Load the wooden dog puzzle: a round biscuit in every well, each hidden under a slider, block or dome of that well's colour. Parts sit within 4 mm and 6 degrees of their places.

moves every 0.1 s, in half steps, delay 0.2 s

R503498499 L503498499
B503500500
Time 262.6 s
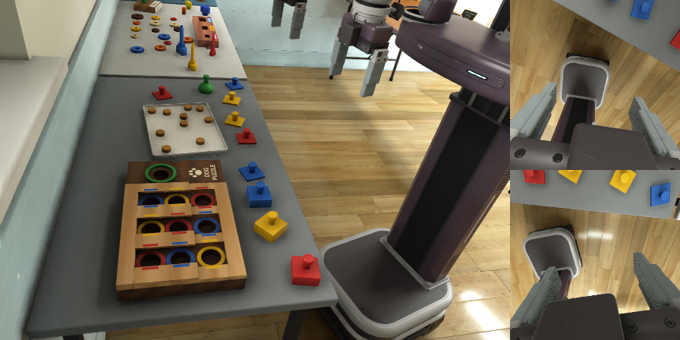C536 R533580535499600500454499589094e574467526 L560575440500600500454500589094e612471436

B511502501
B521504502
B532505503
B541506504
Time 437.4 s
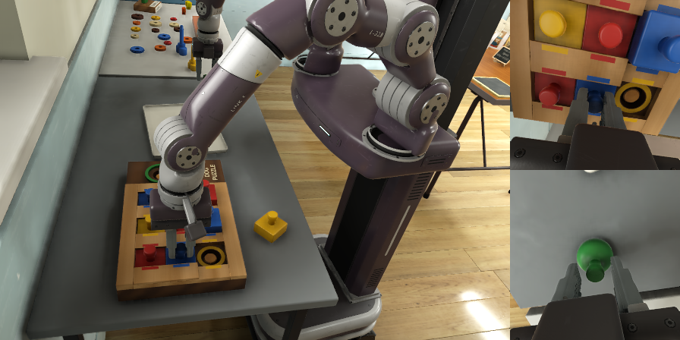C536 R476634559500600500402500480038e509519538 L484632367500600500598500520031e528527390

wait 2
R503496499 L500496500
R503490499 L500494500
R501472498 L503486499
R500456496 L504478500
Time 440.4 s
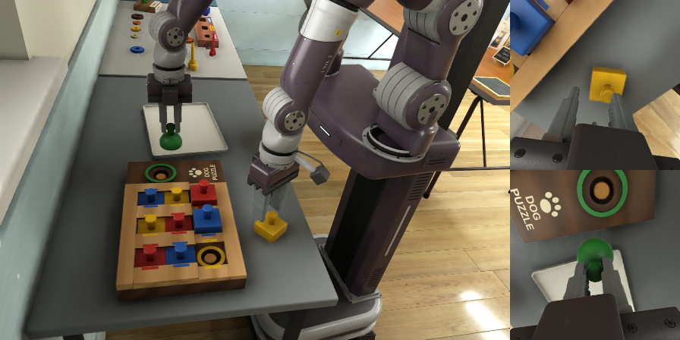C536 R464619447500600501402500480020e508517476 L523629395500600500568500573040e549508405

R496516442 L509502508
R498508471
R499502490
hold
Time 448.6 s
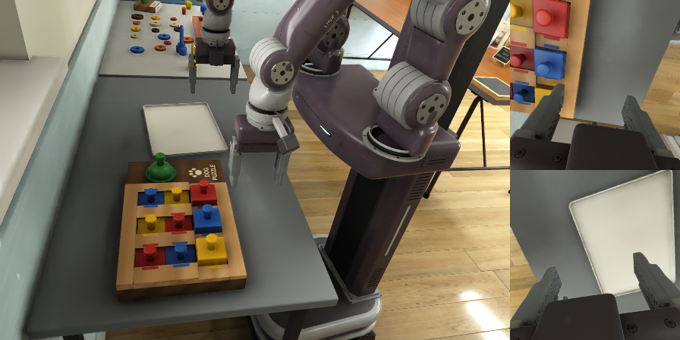C536 R486609485500600500402500480094e529499499 L515609394499600499598501520089e558500409

hold
hold
hold
hold
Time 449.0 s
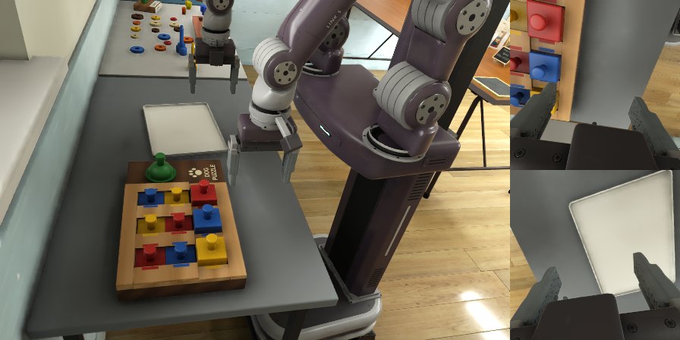C536 R486609485500600500402500480094e529499499 L516609395500600500598500520094e559499410

hold
hold
hold
hold
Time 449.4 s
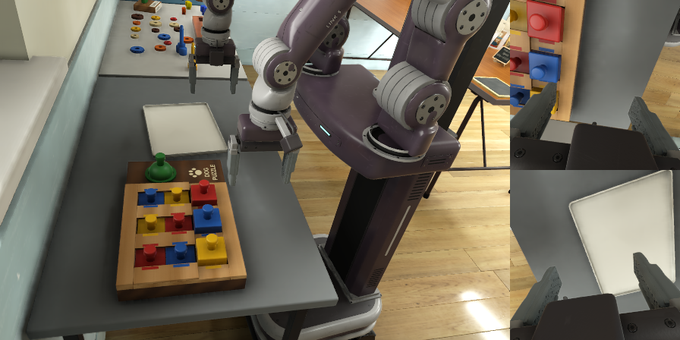C536 R486609485500600500402500480094e529499499 L516609395500600500598500520094e559499410

hold
hold
hold
hold
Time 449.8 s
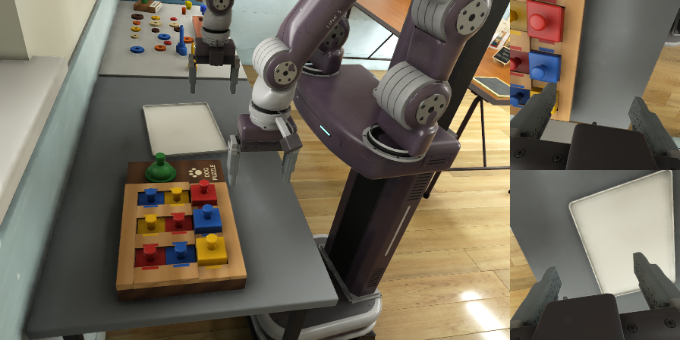C536 R486609485500600500402500480094e529499499 L516609395500600500598500520094e559499410

done
